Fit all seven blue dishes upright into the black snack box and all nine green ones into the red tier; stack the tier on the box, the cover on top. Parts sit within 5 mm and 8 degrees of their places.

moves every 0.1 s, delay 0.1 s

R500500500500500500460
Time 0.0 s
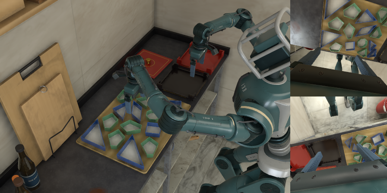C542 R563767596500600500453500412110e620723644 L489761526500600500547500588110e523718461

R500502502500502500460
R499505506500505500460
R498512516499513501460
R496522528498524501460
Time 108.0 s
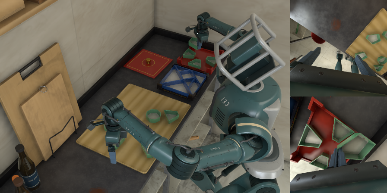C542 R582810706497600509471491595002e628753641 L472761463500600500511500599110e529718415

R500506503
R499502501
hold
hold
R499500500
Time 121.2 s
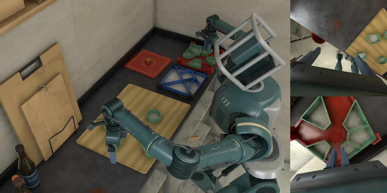C542 R592811700496600507446492584013e638757636 L472761463500600500511500599110e529718414

R468501447497518500500e506506495
R468501445497519500500e502504498
R467501446497519500500e499503500
R467501446497519500500e494502503
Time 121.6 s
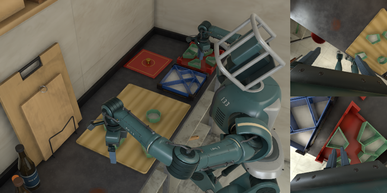C542 R579811678499600505470495595013e642760633 L472761463500600500511500599110e529718414

R466501446497519500500e489501506
R466501446497518500500e487500508
R467501446497518501500e483497510
R467501446497519501500e478494512
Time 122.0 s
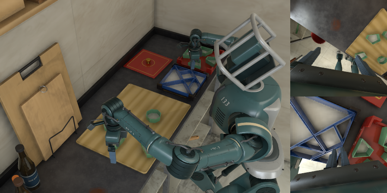C542 R565811654500600502497498600013e638760635 L472761463500600500511500599110e529717414

R466500446497519501500e471488515
R466500447497519501500e465481516
R467501446497519501500e460475516
R467500446497518502500e453471514
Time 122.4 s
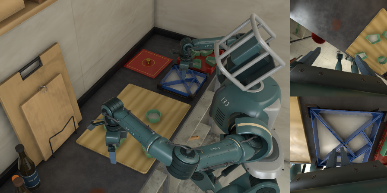C542 R549811629499600499529501596013e621752643 L472761463500600500511500599110e529717414

R467501445497518501500
R466501445497519502500
R466501446497519502500
R466500445497519502500
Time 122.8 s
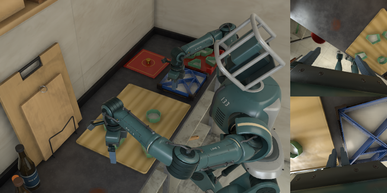C542 R537811608498600497551504586013e603743646 L472761463500600500511500599110e529718414

R465500446498519502500
R466501448498518502500
R471504454498516502500e446489479
R478507464498512501500e458493480
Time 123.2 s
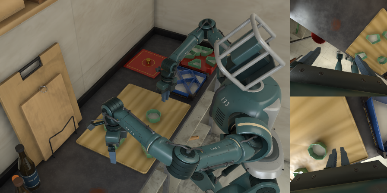C542 R523811585494600496572507569013e575735640 L472761463500600500511500599110e529717415

R486509478498508501500
R493510490
R497507498
R499503500
